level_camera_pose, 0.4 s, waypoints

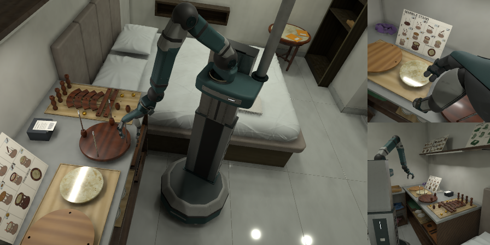R -153 931 810, 3 90 -45, -100 6 5, 50, tips 16 15 124, 24 80 126, 6 79 125. Base. Camera 2048, 8 71 70, 99 -11 0
R462733453503590455400506505050t500500500i500500500m500500500 B500500500

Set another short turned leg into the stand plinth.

R442739486488589456406504534050
